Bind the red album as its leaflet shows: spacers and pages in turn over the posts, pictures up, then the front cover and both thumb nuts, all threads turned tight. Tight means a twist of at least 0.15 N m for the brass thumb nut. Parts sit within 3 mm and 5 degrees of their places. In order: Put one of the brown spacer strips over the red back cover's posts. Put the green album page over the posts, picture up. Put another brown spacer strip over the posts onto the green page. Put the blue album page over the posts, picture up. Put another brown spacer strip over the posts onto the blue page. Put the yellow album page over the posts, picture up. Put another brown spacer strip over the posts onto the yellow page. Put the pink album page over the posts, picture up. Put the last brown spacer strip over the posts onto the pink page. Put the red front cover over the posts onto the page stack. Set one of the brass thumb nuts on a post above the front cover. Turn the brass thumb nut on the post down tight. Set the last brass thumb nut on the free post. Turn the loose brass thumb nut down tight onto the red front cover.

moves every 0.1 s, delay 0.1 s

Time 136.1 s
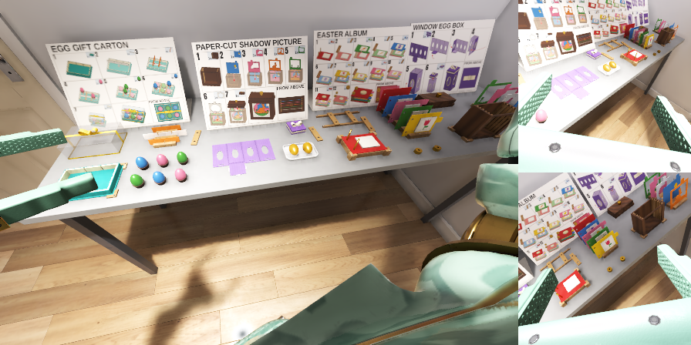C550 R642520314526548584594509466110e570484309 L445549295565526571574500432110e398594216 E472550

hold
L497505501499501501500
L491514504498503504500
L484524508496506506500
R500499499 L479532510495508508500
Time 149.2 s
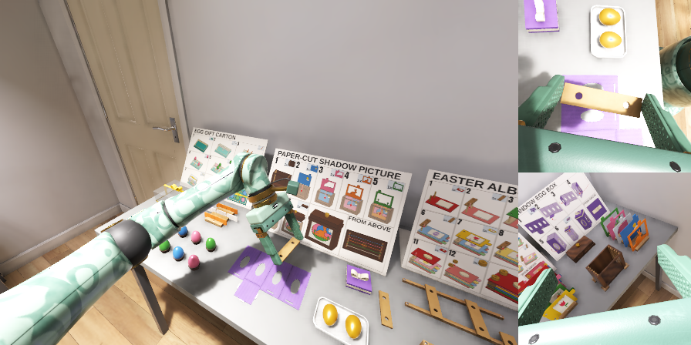C528 R660529183579548538538509408110e610493233 L524601333545581462435500424085e442578315 E520528

B487448529
B487447529
B487447529
B486447529
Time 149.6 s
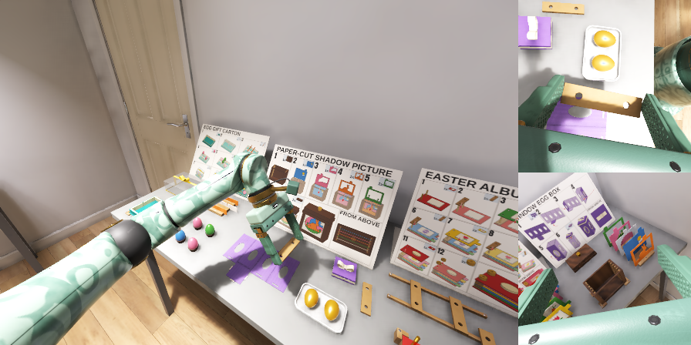C528 R660529183579548538538509408110e610493233 L524601334545581462435500424085e442578315 E520528

B487448529
B487448528
B487449527
B487451527
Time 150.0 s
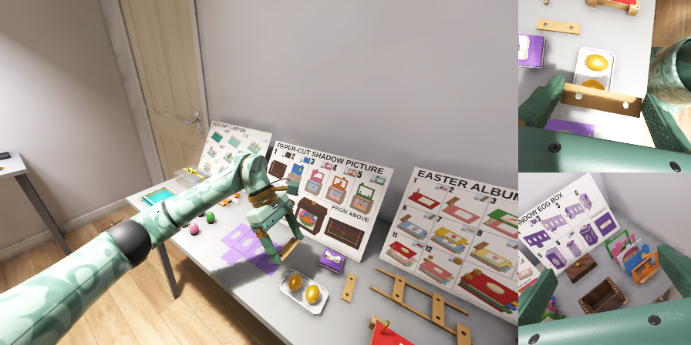C528 R660529183579548538538509408110e609493233 L524601333545581462435500424085e441578315 E520528

B488453526
B489455524
B489458523
B489461522
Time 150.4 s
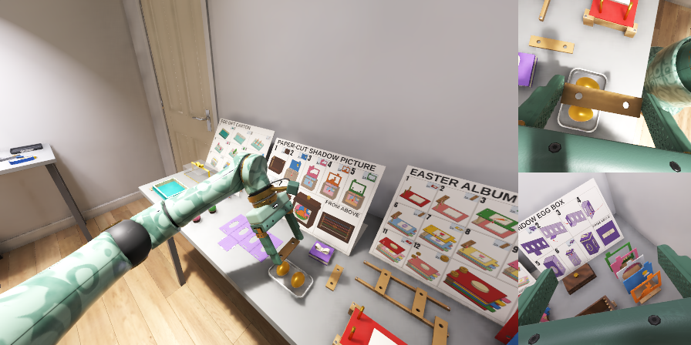C528 R660529183579548538538509408110e609493233 L524601333545581462435500424085e441578315 E520528

B491464520
B492467518
B492471515
B493475513
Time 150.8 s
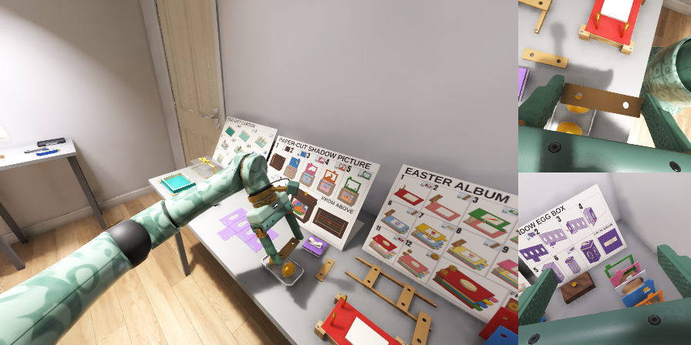C528 R660529183579548538538509408110e608493233 L523601333545581462435500424085e441578316 E520528

B494479512
B495483510
B497488507
B498492504
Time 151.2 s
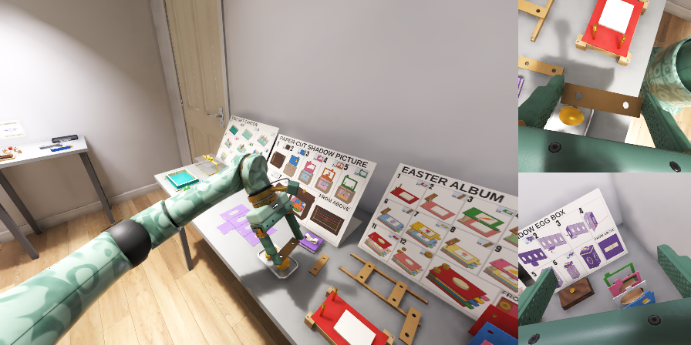C528 R660529183579548538538509408110e608493233 L523601334545581462435500424085e440578317 E520528

hold
hold
hold
hold
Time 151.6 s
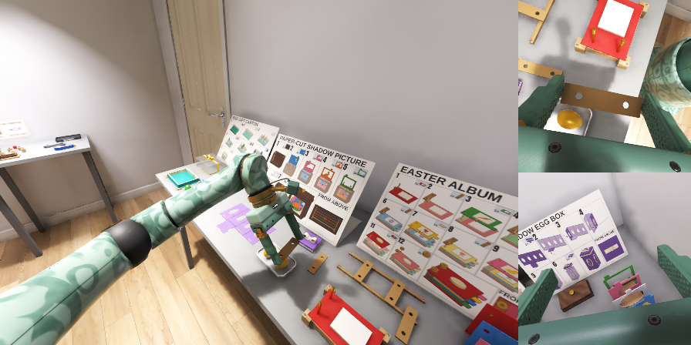C528 R660529183579548538538509408110e608493233 L524601334545581462435500424085e440578317 E520528

hold
hold
E487504
E459511
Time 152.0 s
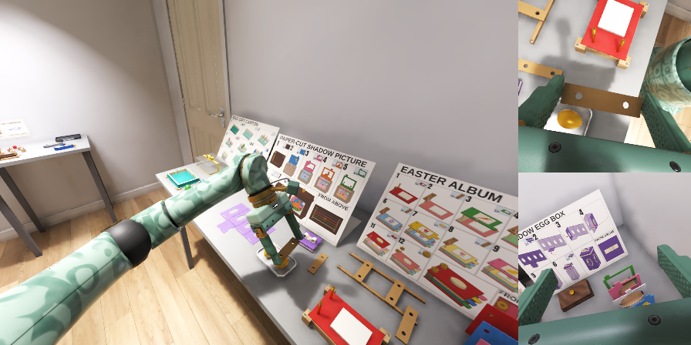C528 R660529183579548538539509408110e608493233 L523601334545581462435500424085e440578317 E520528

E425520
E395528
E380532
E383531
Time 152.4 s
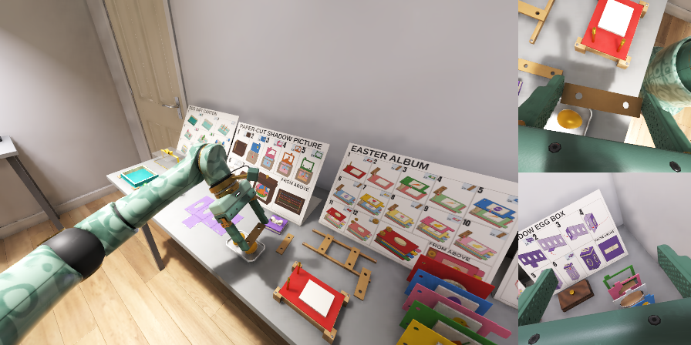C533 R666527233564548561565509425110e601491265 L490599334555581478462500408085e416576293 E502533

E404526
E438517
hold
hold
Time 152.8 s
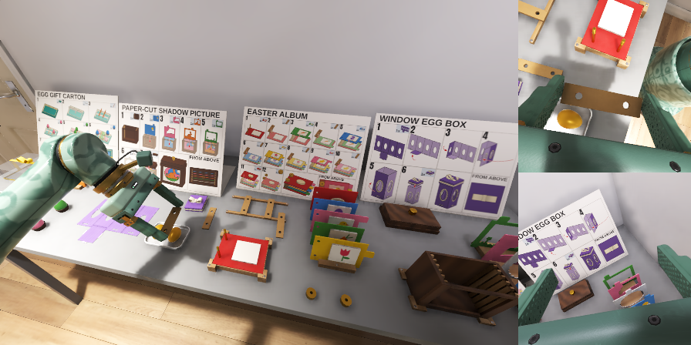C539 R652524295536548580589509455110e579489299 L450596321559581500500500400085e397573254 E479539

hold
hold
hold
hold
L513503498500502500500
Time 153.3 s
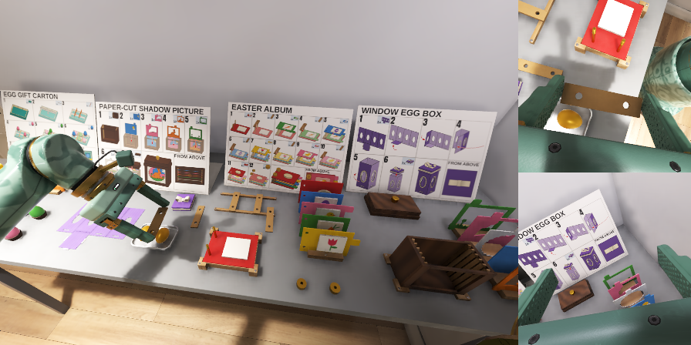C539 R650524298534548581590509457110e577488301 L448596319559581502502500400085e397573252 E478539

L527507497500503500500
L541510497500505500500
L549511496500506500500
L552513495500506500500
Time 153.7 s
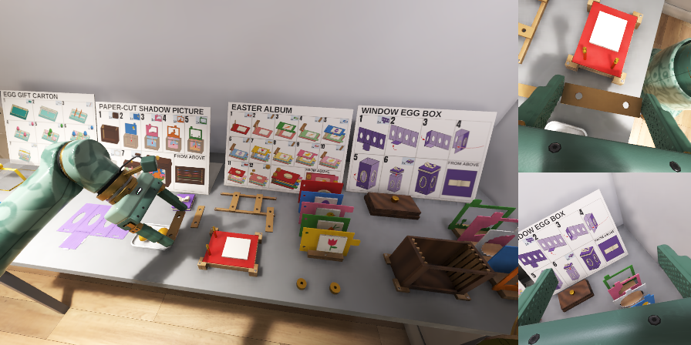C539 R650524298534548581590509457110e577488301 L463600318559581497495500400085e403576256 E478539

L550513495500506500500e528514513
L541510496501505500500
L530507497501504500500
L516503498
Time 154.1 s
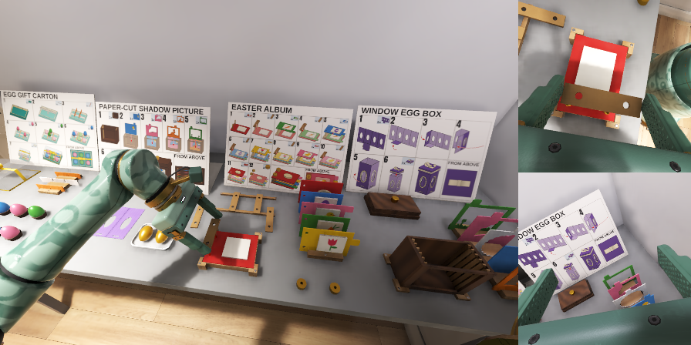C539 R650524298534548581590509457110e577488301 L481605317558581493488500401085e413581261 E478539

hold
hold
hold
L493504504499500499500
L487508508
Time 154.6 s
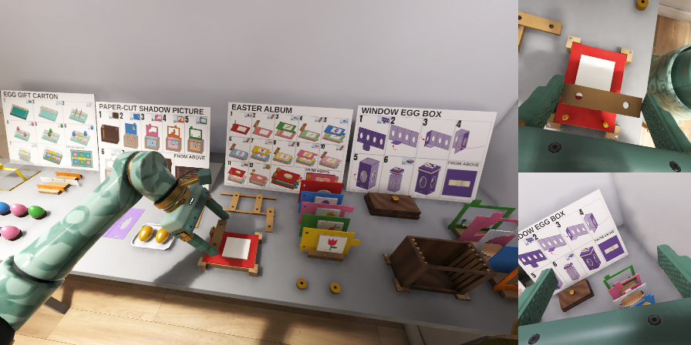C539 R650524298534548581590509457110e577488301 L482605317558581493487500401085e414581261 E478539

L484509509498500499500
L486509508
L491508505
L497506501500500500500
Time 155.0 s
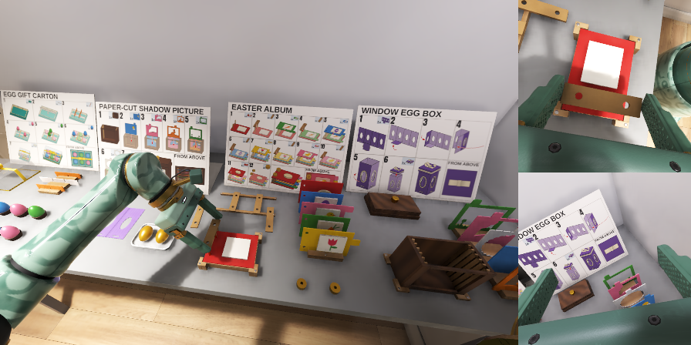C539 R650524298534548581590509457110e577488301 L476610320559580491487498401085e413580261 E478539

hold
hold
L500500500
hold
hold
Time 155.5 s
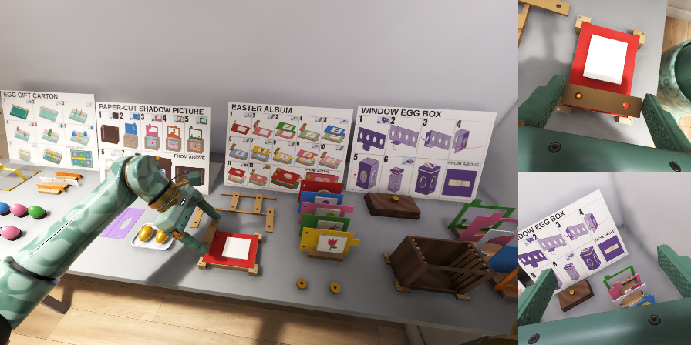C539 R650524298534548581590509457110e577488301 L476611321559580491487498401085e413581261 E478539

hold
L501501500
L501503500
L500505500
L500506499
L500506499
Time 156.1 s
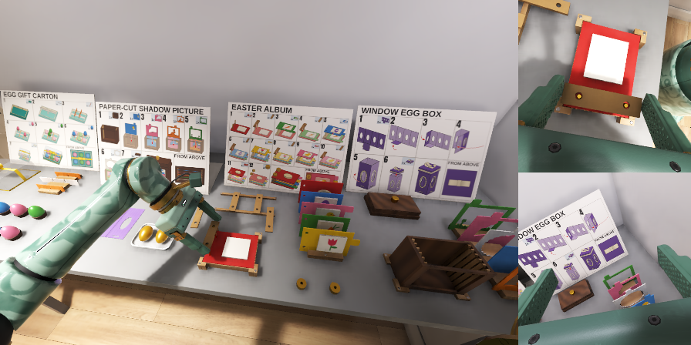C539 R650524298534548581590509457110e577488301 L476613321560580491487498401085e413581261 E478539

L500508500
L500509500
L500506500
L500502499
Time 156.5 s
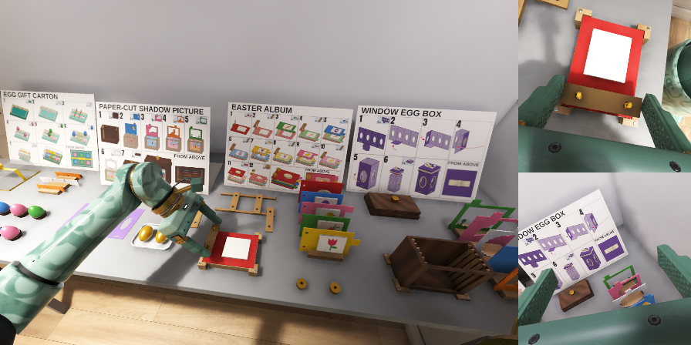C539 R650524298534548581590509457110e577488301 L476616321560580491487498401085e414583260 E478539

L500500499
hold
L500501500
L500508500
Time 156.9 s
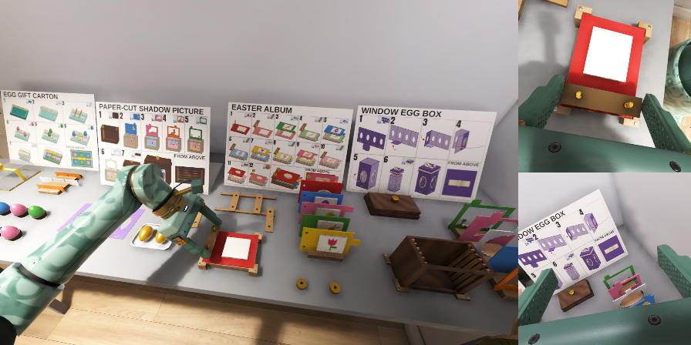C539 R650524298534548581590509457110e577488301 L476616321559580491487498401085e414583260 E478539

L500515499
L500517499
L500513500500500500512
L500507500
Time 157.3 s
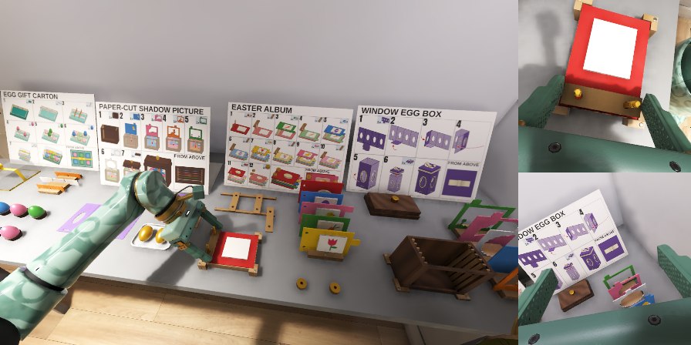C539 R650524298534548581590509457110e577488301 L476622320560580491487498401085e415585259 E478539

hold
hold
L500500500500500500500
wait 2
R491494501500500500489 L500490499
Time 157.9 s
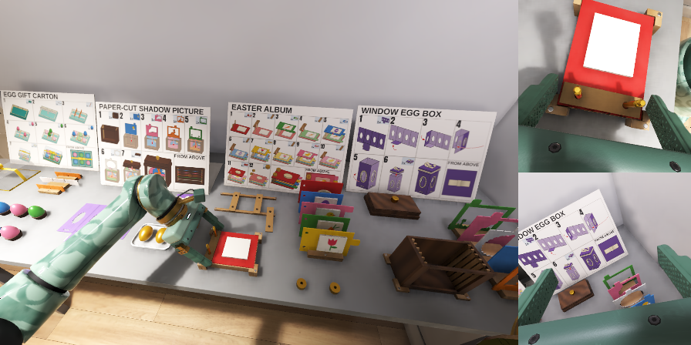C539 R650524298534548581590509457110e577488301 L476623321560580491487498401097e415585259 E478539

R480488502500500500468 L500479499500500500503e498495503
R469482504 L499469500
R462479505500500500480 L500465500
R459476506 L500468500
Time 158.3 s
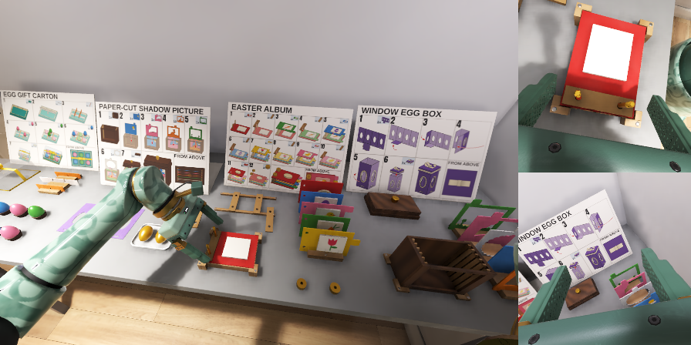C539 R640519300534548581590509457064e564487302 L476614321560580491487498401100e413581261 E478539

R458476506500500501480 L500478499
R459476505 L500489499
R461477505500499500491
R469482504
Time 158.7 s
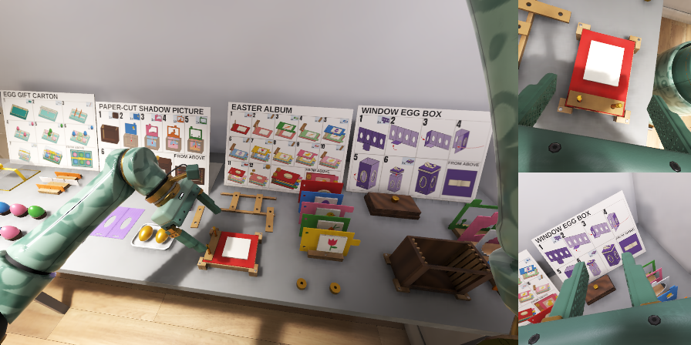C539 R623509302534548581590509456028e544489301 L476606321560580491487498401100e413578262 E478539

R478487503e479507500
R489493502e490504500
Re496501499
hold
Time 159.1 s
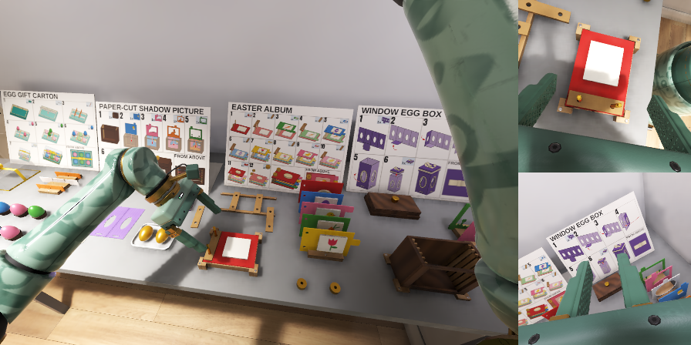C539 R615504304534548581590509457028e539491300 L476606321560580491487498401100e413578262 E478539

hold
R500500499
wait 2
R502501497499502502500
R504505494498506505500
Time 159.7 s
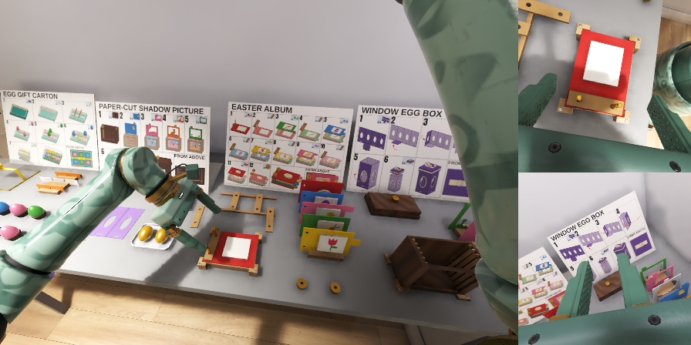C539 R615504303534548581590509457028e539491300 L476606320560580491487498401100e413578262 E478539

R507509490496511508500
R509511487495515510500
R510513482493520513500e517515519
R511515476493525515500e522520524
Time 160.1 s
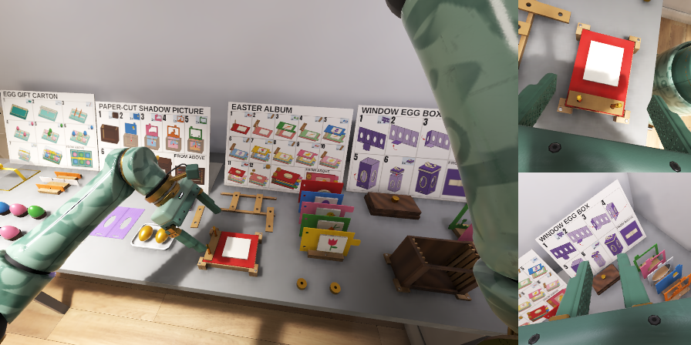C539 R618508299541557571579517441028e543495306 L476606320560580491487498401100e413578262 E478539

R510515471493532516500
R508513466493538515500
R504509461493544514500
R498505458494551512500
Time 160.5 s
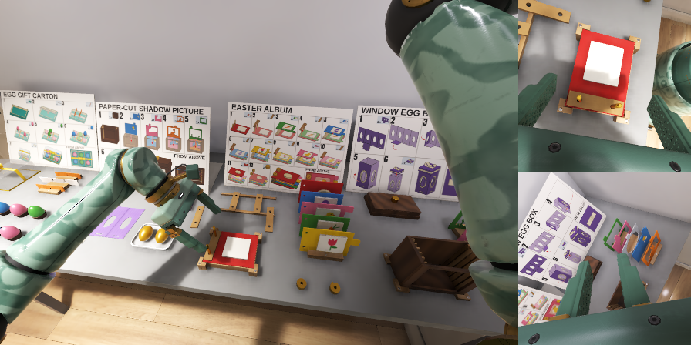C539 R622514286554574540536523410028e555507317 L476606321560580491487498401100e413578262 E478539

R491500456495557507500e542542520
R483494457497562500500e547546516
R473488459498567493500e551547510
R462484464497570485500
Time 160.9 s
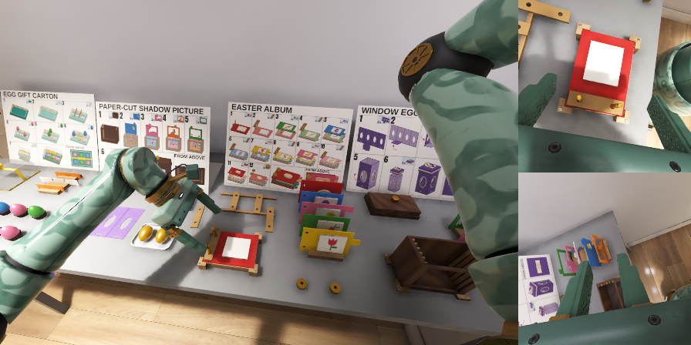C539 R616513268560578485454519413028e573525323 L476606321560580491487498401100e413578262 E478539

R451483470494569478500
R441484478489564475500
R432489485484557478500e559533477
R426496492481551485500e559525469
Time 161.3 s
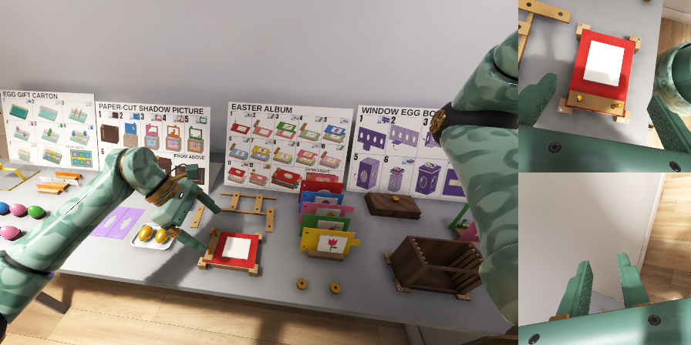C539 R594506256539555426410539482028e597542318 L476606320560580491487498401100e412578262 E478539

R423504501481546494500e556516463
R423512512484543502500e554508457
R425521523489543506500e550499452
R433530533494541506500e544491450
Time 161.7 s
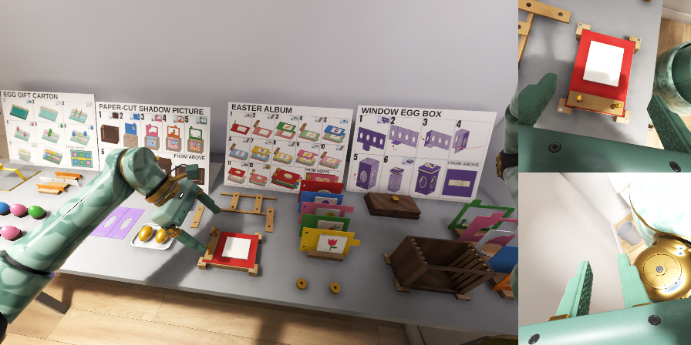C539 R562509259485530406417548529028e619547302 L476606321560580491487498401100e413578262 E478539

R443538541499540504500e539486448
R456545546504538501500e532481448
R470551547507535498500
R483555546509532495500
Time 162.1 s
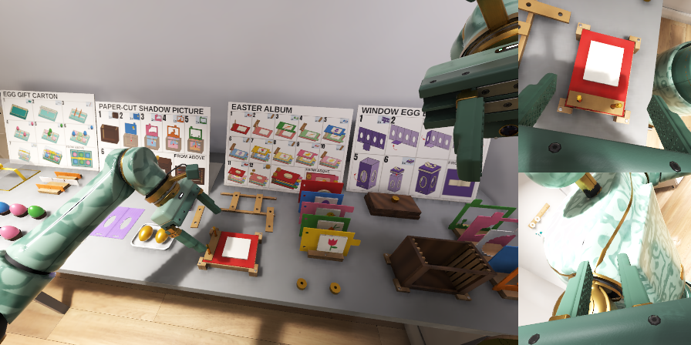C539 R539527277436528428443546568028e633540281 L476606321560580491487498401100e413578262 E478539

R494556543511529492500
R505553538513525491500e508466457
R513550532513522489500e503465460
R519546527513518488500e499467466
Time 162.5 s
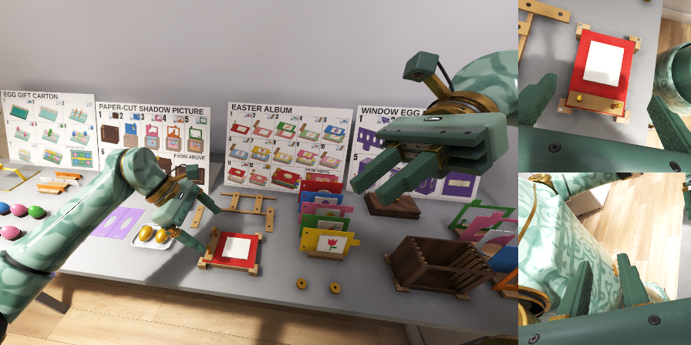C539 R538550294418544462480539590028e637527264 L476606321560580491487498401100e413578262 E478539

R522540522512515488500e496470472
R523533517510512489500e494473476 L500499500
R522527512509509489500e493476481
R520522509507507490500e493480485
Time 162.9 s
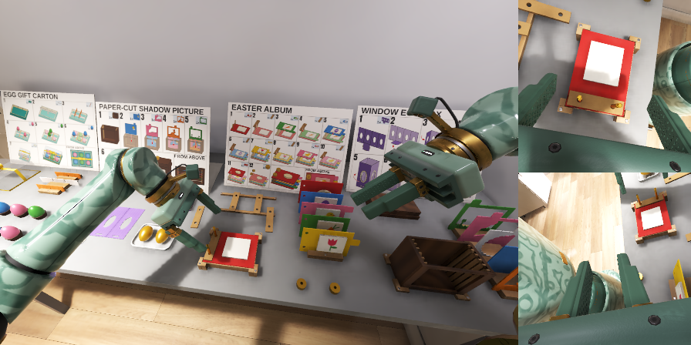C539 R547566303422561487504525597028e634516254 L476606321560580491487498401100e412578262 E478539

R516516506506505492500e494484488
R512510503504504495500e495489492
R507505502502502497500
R503502500
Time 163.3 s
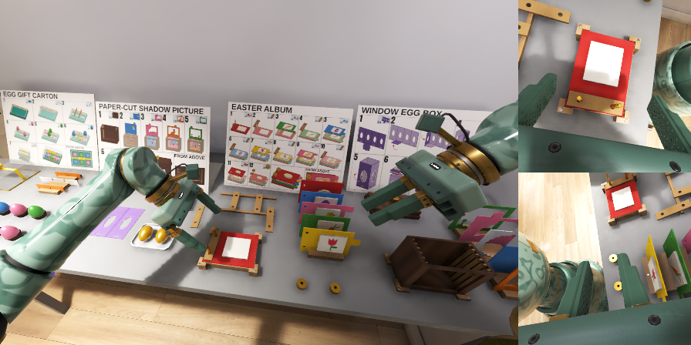C539 R554572305428569497513518598028e633511251 L476606321560580491487498401100e413578262 E478539

hold
hold
hold
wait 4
R500508509
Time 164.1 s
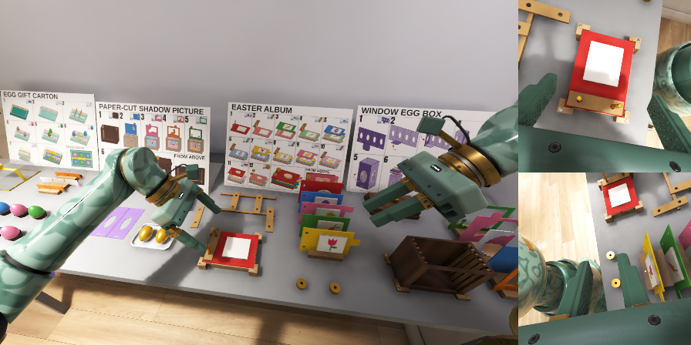C539 R554573305428570497513517598028e633511251 L476606321560580491487498401100e413578262 E478539

R499519521
R499529532
R499534539501501499500
R498536541
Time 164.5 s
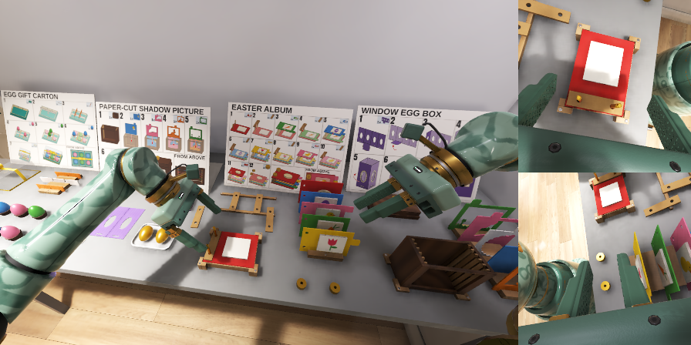C539 R554582315428569497513518598028e634519266 L476606321560580491487498401100e413578262 E478539

R498535539
R499529532
R500521524
R500511513
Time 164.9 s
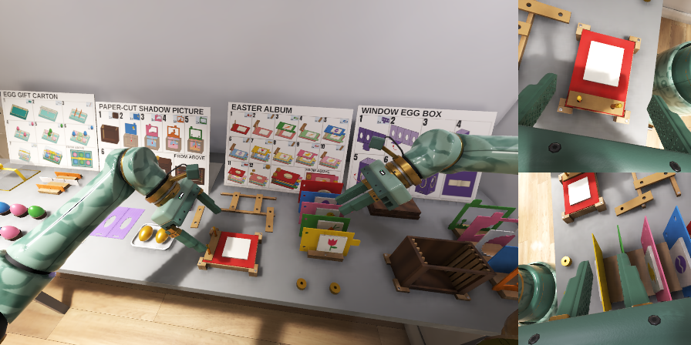C539 R553595330428570497513517598028e633533278 L476606321560580491487498401100e412578262 E478539

hold
hold
hold
L500489499500500500497
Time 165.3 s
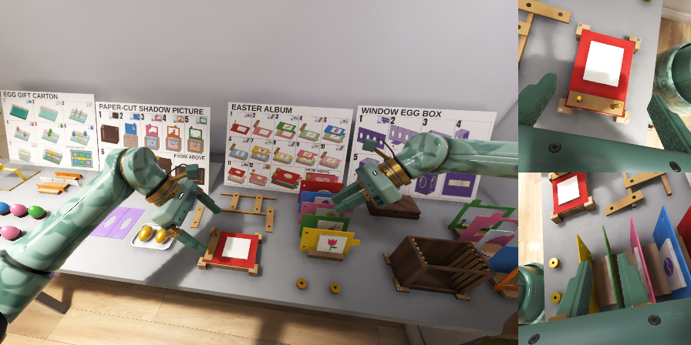C539 R553597333429570498513516598028e633535279 L476606321560580491487498401100e413578262 E478539

L500477499
L500465500500500500493
L500459500500500500493e499481509
L500464500e500484507
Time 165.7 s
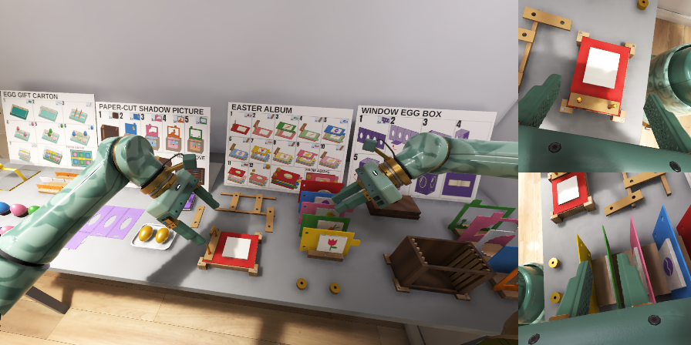C539 R553597333429570498514516598028e633535279 L476595321560580491487498401090e412572265 E478539

L500474499
L500486499
R500500500
hold
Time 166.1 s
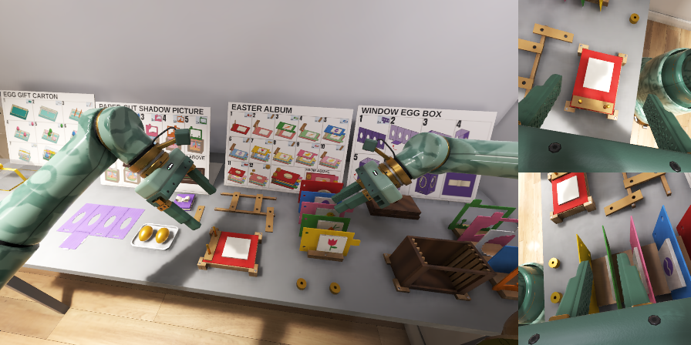C539 R553597333429570498514516598028e633535279 L476586321560580491487498401090e411568266 E478539

hold
hold
L502499499
L504497500501501499500
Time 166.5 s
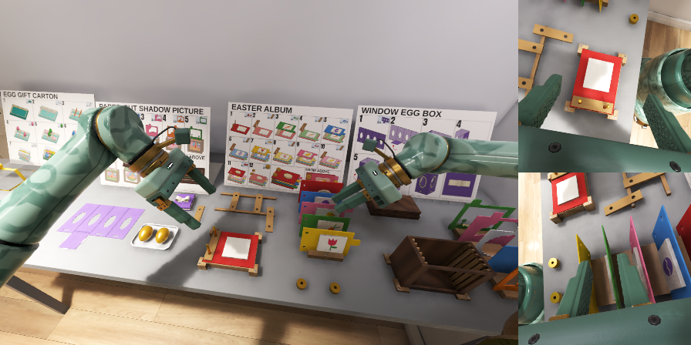C539 R553597333429570498514516598028e633535279 L476586321560580491487498401090e412568266 E478539

L508495501503502497500e501499501
L513493501505503495500e500499500
L518491500506504493500e500499500
L522487500507505491500e501498501
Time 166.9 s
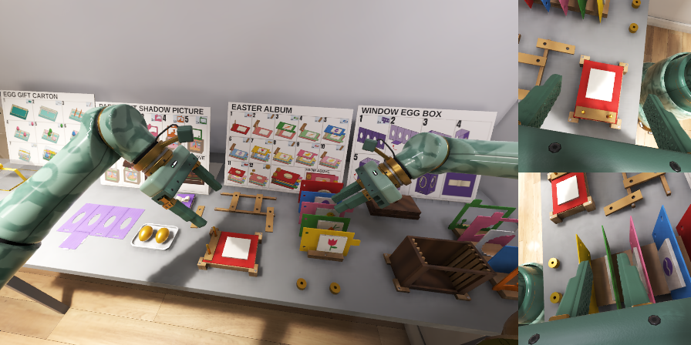C539 R553597333429570498514516598028e633535279 L481583321565576493483506402090e412568266 E478539

L526484500509505489500e501498501
L530480499510505486500e501498501
L533476498509505484500e502498502
L536471496509505482500e502498503
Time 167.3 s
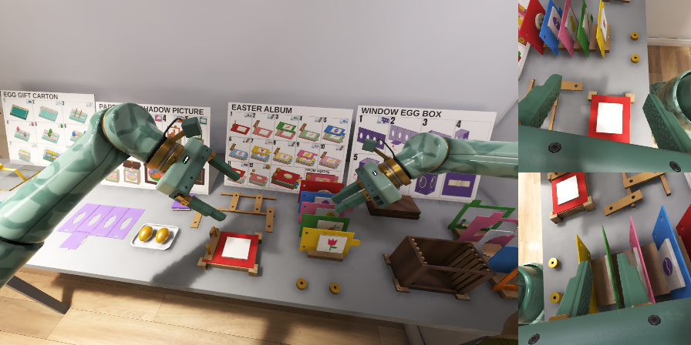C539 R553597333429570498514516598028e633535280 L494575321577563497478522405090e413566267 E478539

L539466495509504480500e502497502
L539462493508503478500e502497502
L539457491506501476500e502497502
L537454491504499474500e502498502
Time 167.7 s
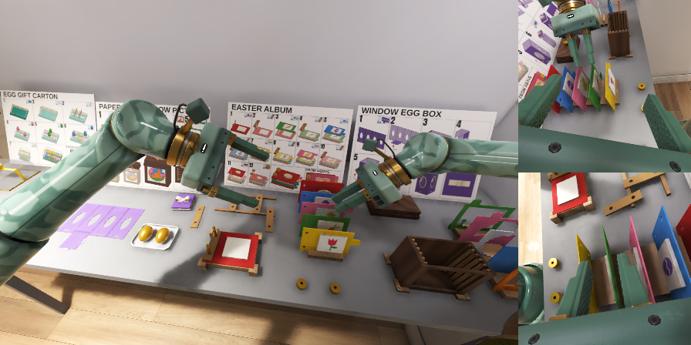C539 R553597333429570498514516598028e633535279 L510559319593537500484539409090e414564269 E478539

L533451492502498473500e503497502
L529450493499496473500e503497502
L524451496496493473500e503497502
L519454501493491474500e503497502
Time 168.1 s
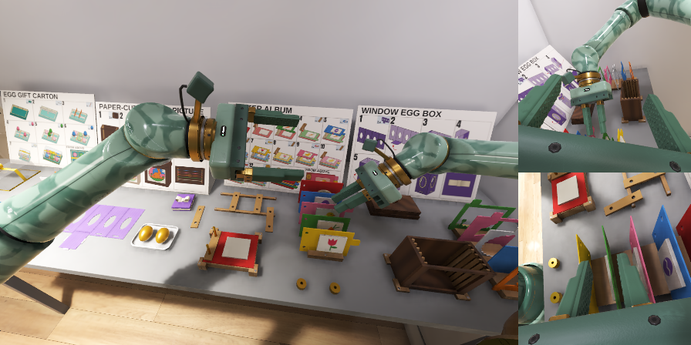C539 R553597333429570498514516598028e633535280 L523539317600500506505541409090e415562270 E478539

L514459506489489476500e504497503
L509467510486487479500e504497503
L506477515484485482500e504497503
L503488519482484485500e504496503
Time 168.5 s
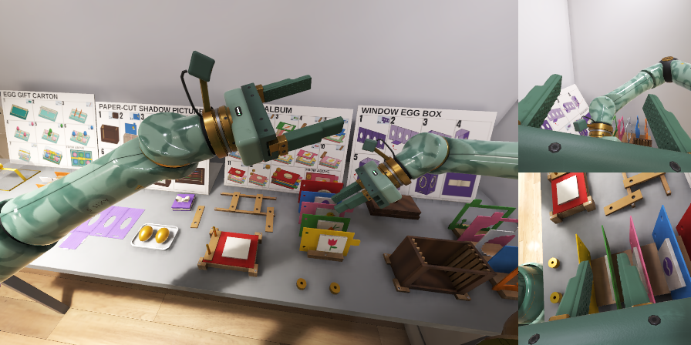C539 R553597333429570498514516598028e633535279 L528525321593474527532518407090e417560271 E478539

L500499521480483489500e504496503
L498510521479482493500e504496502
L498523520478481498500e504495503
L496530516478482502500e504495503
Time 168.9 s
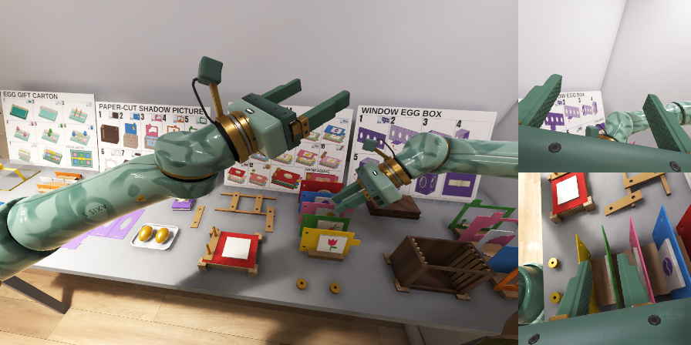C539 R553597333429570498514516598028e633535279 L527529330579477557555487418090e419558273 E478539

L494538513478482506500e504494503
L492543508479483509500e504494502
L490546502481485511500e504494502
L489547497482487514500e503494503
